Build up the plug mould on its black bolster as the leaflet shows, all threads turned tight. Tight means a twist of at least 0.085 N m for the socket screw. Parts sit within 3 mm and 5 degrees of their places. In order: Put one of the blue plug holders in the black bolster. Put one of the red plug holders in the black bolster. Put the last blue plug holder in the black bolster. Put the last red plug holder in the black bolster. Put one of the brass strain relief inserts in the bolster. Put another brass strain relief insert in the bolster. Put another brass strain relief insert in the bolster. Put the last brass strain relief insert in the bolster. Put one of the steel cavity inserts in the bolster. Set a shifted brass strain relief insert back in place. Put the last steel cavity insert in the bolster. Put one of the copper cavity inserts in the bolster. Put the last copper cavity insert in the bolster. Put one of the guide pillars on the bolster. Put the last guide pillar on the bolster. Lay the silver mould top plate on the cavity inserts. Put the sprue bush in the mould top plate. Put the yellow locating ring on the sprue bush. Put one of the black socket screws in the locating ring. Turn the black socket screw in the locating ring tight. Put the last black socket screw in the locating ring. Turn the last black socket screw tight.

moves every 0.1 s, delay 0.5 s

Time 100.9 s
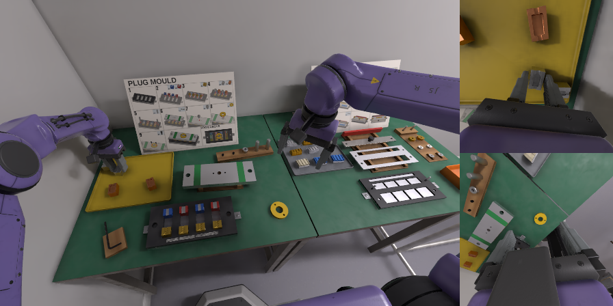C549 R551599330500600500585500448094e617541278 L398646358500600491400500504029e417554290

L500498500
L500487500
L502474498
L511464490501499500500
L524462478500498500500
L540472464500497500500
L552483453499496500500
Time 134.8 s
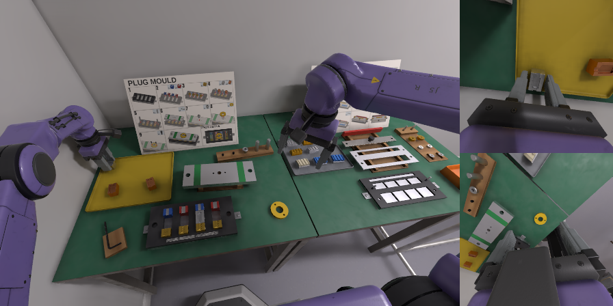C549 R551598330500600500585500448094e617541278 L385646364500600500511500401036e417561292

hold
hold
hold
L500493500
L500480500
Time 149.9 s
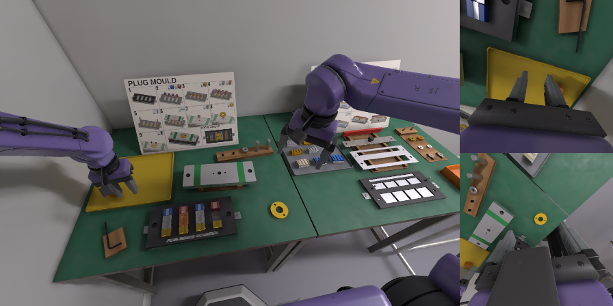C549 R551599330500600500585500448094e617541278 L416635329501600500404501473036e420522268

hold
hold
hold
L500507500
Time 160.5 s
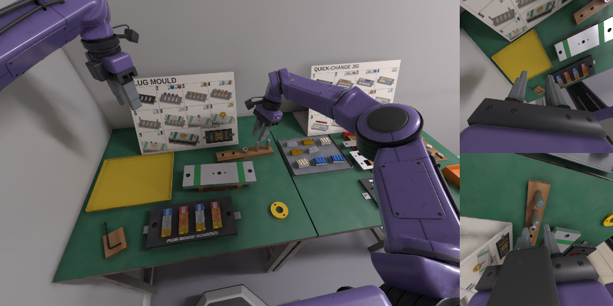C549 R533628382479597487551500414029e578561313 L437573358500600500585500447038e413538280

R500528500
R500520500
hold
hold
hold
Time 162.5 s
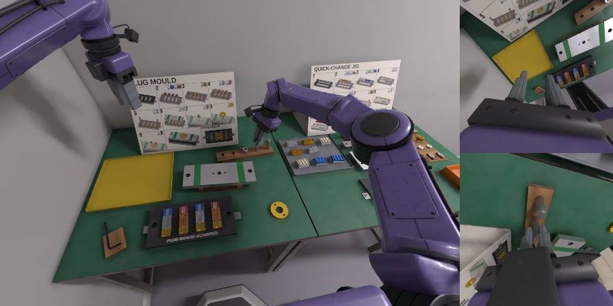C549 R533632382479597487551500414015e578563313 L437573358500600500585500447038e413538280

R440495443e500481493
R438498441
R437499440
R437499440
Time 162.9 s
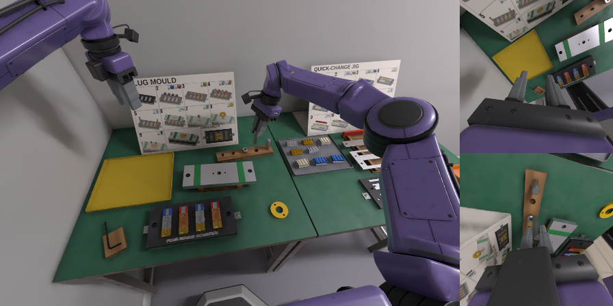C549 R526619376479597488551500414015e580555311 L437573358500600500585500447038e413538280

R438500439
R437500440
R437499440
R437499440
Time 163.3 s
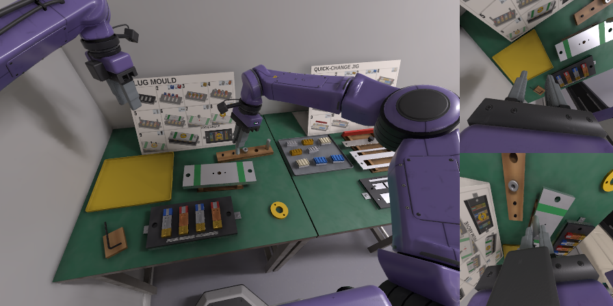C549 R506617358479597488551500414015e579549309 L437573358500600500585500447038e413538280

R438500440
R438500440e454492495
R437500440
R437499441
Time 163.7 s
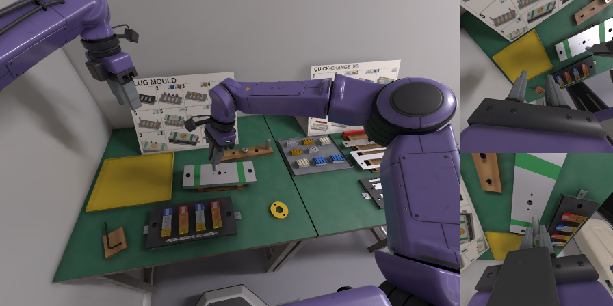C549 R486617339479597487551500414015e571546309 L437573358500600500585500447038e413538280

R441505445
R449517452
R463528465
R478535480
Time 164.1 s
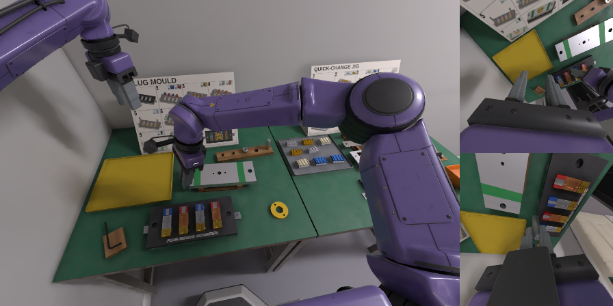C549 R466617321479597487551500414015e557544309 L437573358500600500585500447038e413538280

R491530492
R498520498
hold
hold
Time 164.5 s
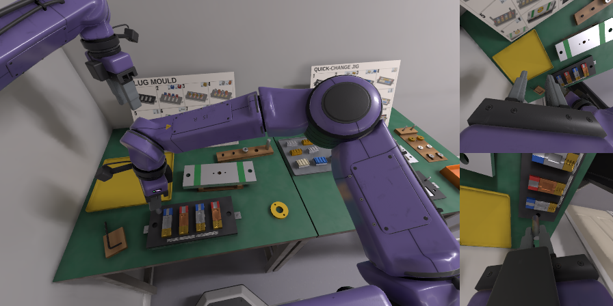C549 R448623304480597487551500414015e541546306 L437573358500600501585500447038e413538280

hold
hold
hold
R498501501
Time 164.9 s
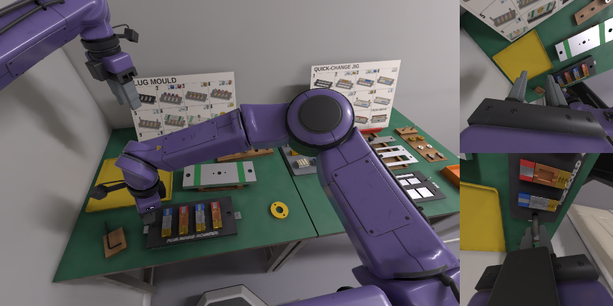C549 R446629302479597487551500414015e538550306 L437573358500600500585500447038e413538280

R497502500
R497505500
R498506500
R499507500
R500507500
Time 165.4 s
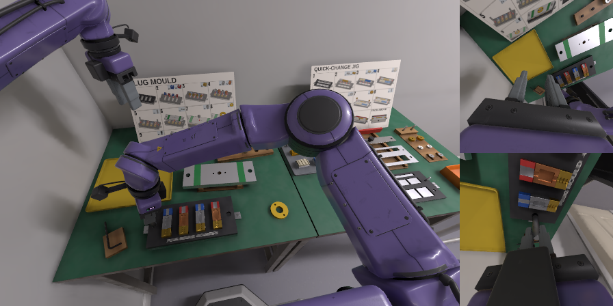C549 R446629302479597487551500414015e538550307 L437573358500600500585500447038e413538280

R500508500
R500500500
hold
hold
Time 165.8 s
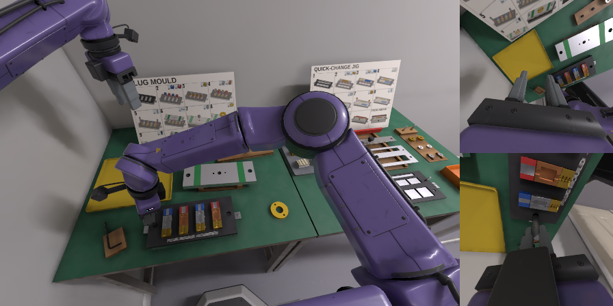C549 R446631303479597487551500414015e537551307 L437573358500600501585500447038e413538280

hold
hold
hold
hold
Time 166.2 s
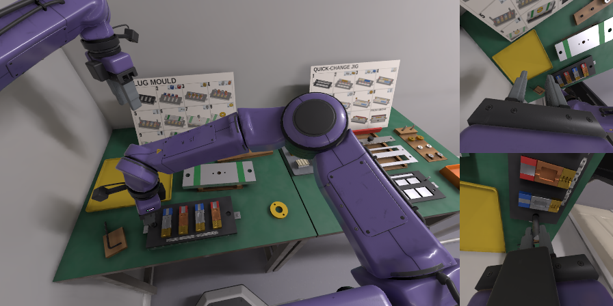C549 R445631303479597487551500414015e537551307 L437573358500600501585500447038e413538280

hold
R500502500
hold
hold
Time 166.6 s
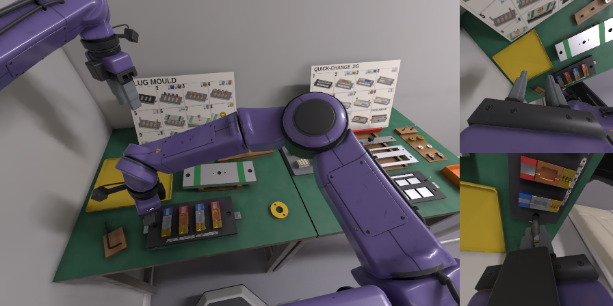C549 R445631303479597487551500414015e537551307 L437573358500600501585500447038e413538280

R500503499
hold
R499503500
R500503500
hold
R501503500
R501503499
R500503498
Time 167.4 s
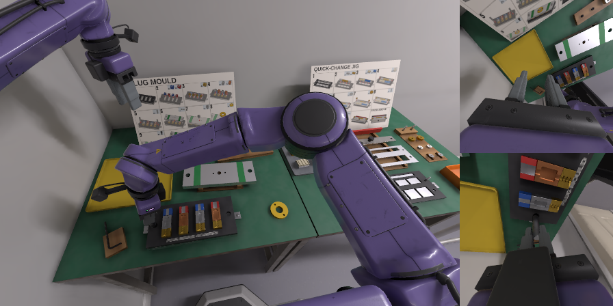C549 R445631303479597487551500414015e537551307 L437573358500600501585500447038e413538280

R499503499
hold
R498502500
R499503500500500500500
hold
R499503501
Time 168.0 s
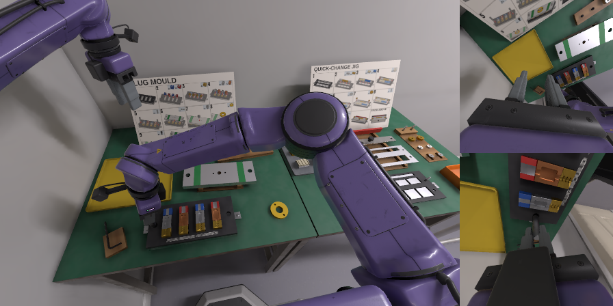C549 R445631303478597488551500414015e537551307 L437573358500600501585500447038e413538280

R500503502
hold
R501503502
R501503501
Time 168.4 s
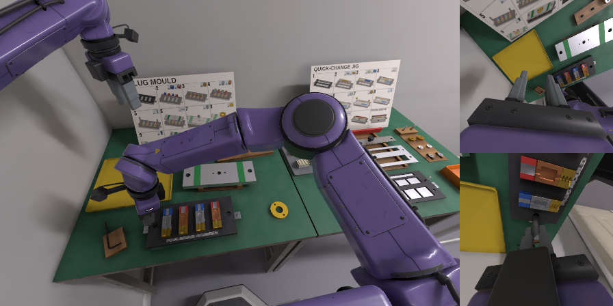C549 R445631303479597487551500414015e536551307 L437573358500600501585500447038e413538280

R502504501
hold
R502503500
R502503499
hold
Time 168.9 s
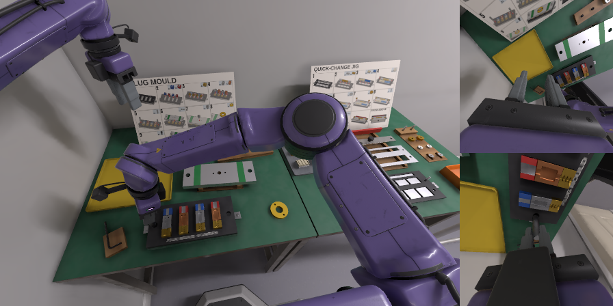C549 R445631303478597487551500414015e537552307 L437573358500600501585500447038e413538280

R501503498
R500503498
hold
R499502497
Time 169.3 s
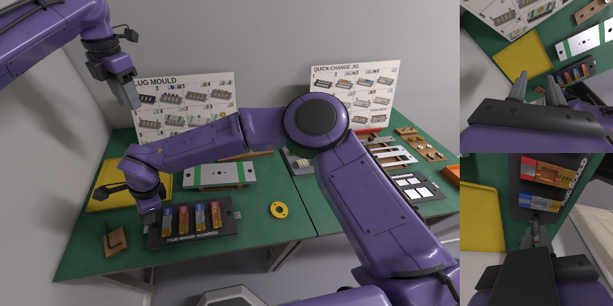C549 R446631303478597487551501414015e537551307 L437573358500600501585500447038e413538280

R498502497
hold
R497502498
hold
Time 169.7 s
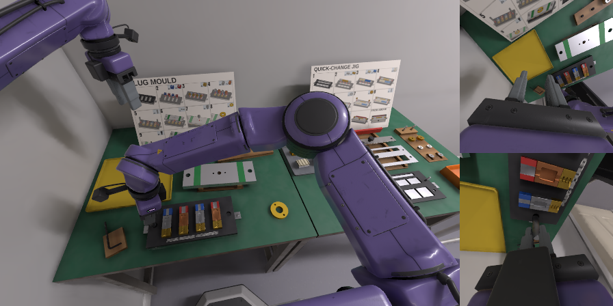C549 R446631303478597488551501414015e537551307 L437573358500600501585500447038e413538280

R498503499
R500503499
hold
hold
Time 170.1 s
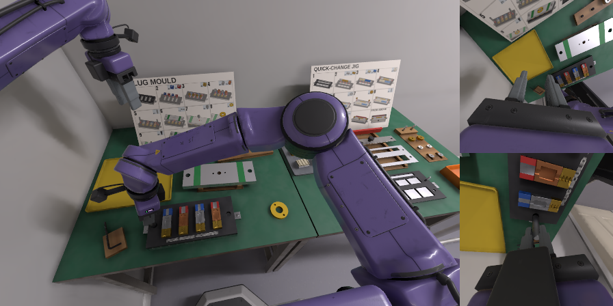C549 R445631302479597488551501414015e536551307 L437573358500600500585500447038e413538280

hold
R500503499
R499503500
R499503502
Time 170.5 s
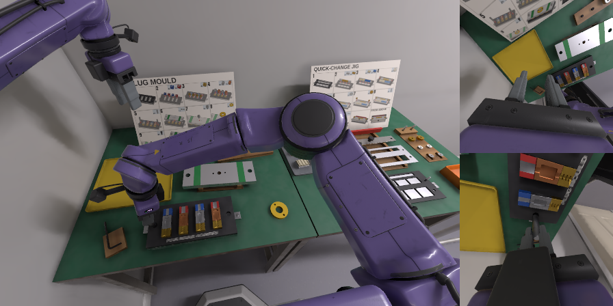C549 R445631302478597488551501414015e536551307 L437573358500600501585500447038e413538280

R500503503
hold
R500504503
R501504503
R501504504
R502504504
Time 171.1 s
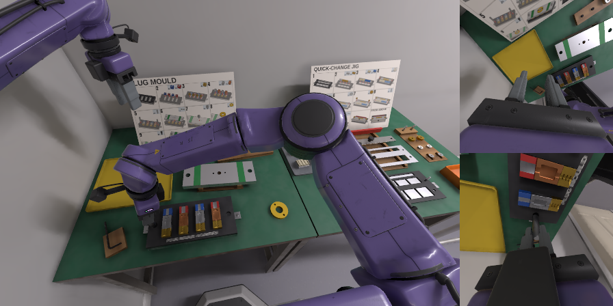C549 R445631303478597487551500414015e536552307 L437573358500600501585500447038e413538280

R502504503
R503504502
hold
R503504501
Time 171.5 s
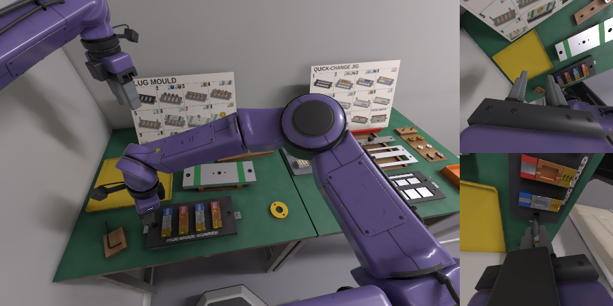C549 R445631303478597487551500414015e537552307 L437573358500600501585500447038e413538280

R503504500
R504504500
R503504499
R503504498
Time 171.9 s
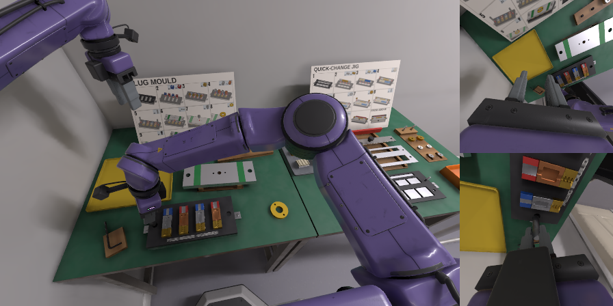C549 R445631304478597487551500414015e537552308 L437573358500600501585500447038e413538280

R502503497
R502503496
R501503496
R500502496
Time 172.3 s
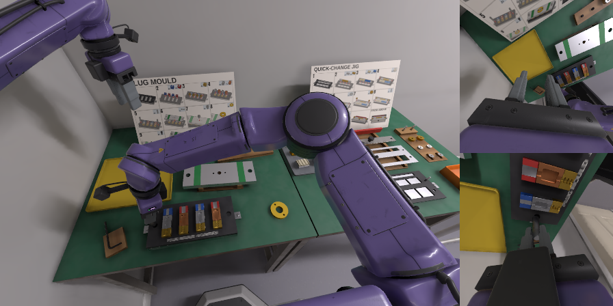C549 R446631303477597488551501414015e538551308 L437573358500600501585500447038e413538280

R499501499
hold
R499502500500500500500
hold
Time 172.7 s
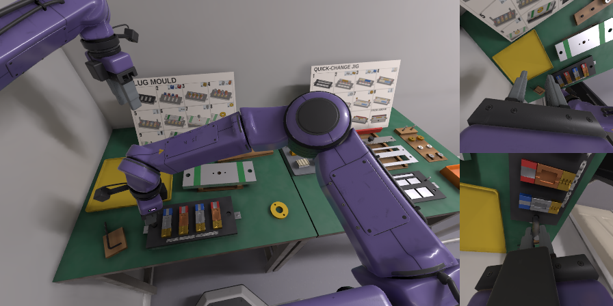C549 R447632302478597488551501414015e538551307 L437573358500600500585500447038e413538280

R499503500
R499502499501500499500
R500502499
R500502499
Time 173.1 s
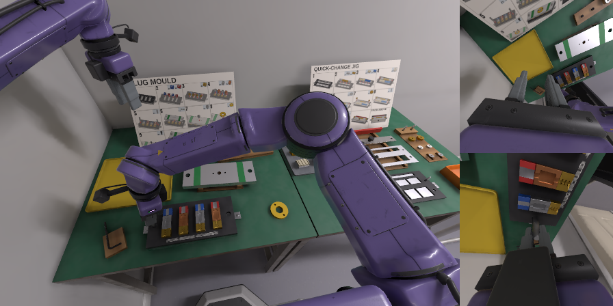C549 R446632302479597488551500414015e537551307 L437573358500600501585500447038e413538280

R500502500
R500503500500500499500
R500503499
R500504499
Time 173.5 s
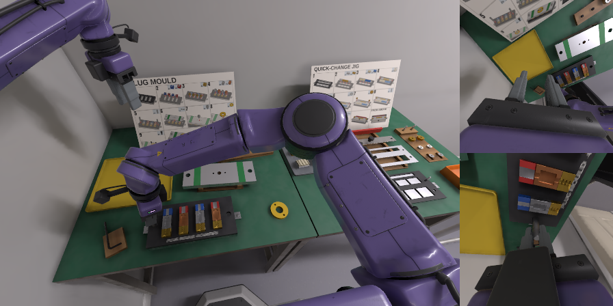C549 R446633302480597489551501414015e536551307 L437573358500600500585500447038e413538280

R499504499
R499504499
R499505499
R499505499500500499500
